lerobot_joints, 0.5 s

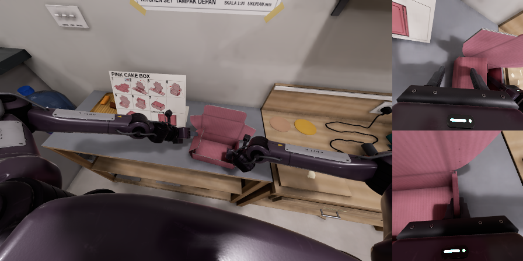R joints 71 39 -107 111 -50 -56 151, 468 -118 23, 56 -3 -83, -6 -100 0, 9. L joints 86 63 -120 121 -15 -24 132, 483 131 95, 54 -42 -73, -5 -88 48, 63. Torso joints 755. Base. Head 13 54. Camera 125 17 656, 57 13 -81, 22 -98 0
{"right_j1.pos": 70.8, "right_j2.pos": 39.1, "right_j3.pos": -106.8, "right_j4.pos": 111.1, "right_j5.pos": -50.0, "right_j6.pos": -55.9, "right_j7.pos": 150.9, "right_grip.pos": 9, "left_j1.pos": 85.5, "left_j2.pos": 63.4, "left_j3.pos": -119.6, "left_j4.pos": 120.8, "left_j5.pos": -14.9, "left_j6.pos": -23.6, "left_j7.pos": 131.7, "left_grip.pos": 57, "t1.pos": 755.1, "forward.pos": 0.0, "left.pos": 0.0, "turn_left.pos": 0.0, "pan.pos": 12.6, "tilt.pos": 54.3}

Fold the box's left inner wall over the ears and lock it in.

{"right_j1.pos": 70.8, "right_j2.pos": 38.9, "right_j3.pos": -107.9, "right_j4.pos": 111.0, "right_j5.pos": -48.2, "right_j6.pos": -57.0, "right_j7.pos": 150.0, "right_grip.pos": 8, "left_j1.pos": 83.0, "left_j2.pos": 56.6, "left_j3.pos": -120.1, "left_j4.pos": 119.5, "left_j5.pos": -12.3, "left_j6.pos": -29.5, "left_j7.pos": 133.2, "left_grip.pos": 43, "t1.pos": 755.1, "forward.pos": 0.0, "left.pos": 0.0, "turn_left.pos": 0.0, "pan.pos": 12.6, "tilt.pos": 54.3}
